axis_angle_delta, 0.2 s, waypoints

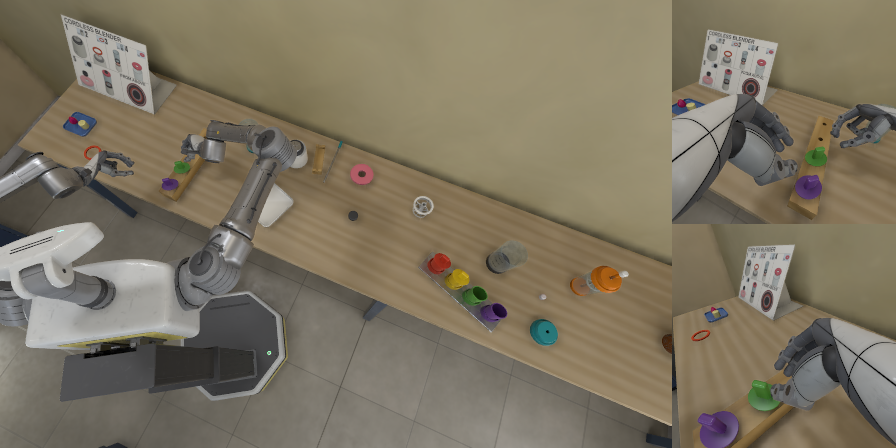R 679 -35 140, -5 64 -77, 100 8 0, 19, tips 16 32 134, 25 68 135, 7 68 135, -11 44 72. L 595 137 224, 9 -63 -77, -99 -13 0, 20, tips 16 -33 134, 25 -69 135, 7 -69 135, -11 -43 71. Base. Camera -154 -489 1365, 35 -7 -93, -14 -99 2

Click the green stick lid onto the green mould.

right position: -0.2 2.3 -3.0; rotation: -0.65 -0.49 0.58 0.9; gripper: 2.0; thumb: 0.0 0.1 0.0; index: 0.0 0.0 0.0; middle: 0.0 0.0 0.0; ring: 0.0 0.0 0.0
left position: 0.0 0.0 0.0; rotation: -0.28 0.96 -0.04 0.1; thumb: 0.0 0.1 0.0; index: 0.0 0.0 0.0; middle: 0.0 0.0 0.0; ring: 0.0 0.0 -0.1
base: 0.0 0.0 0.0
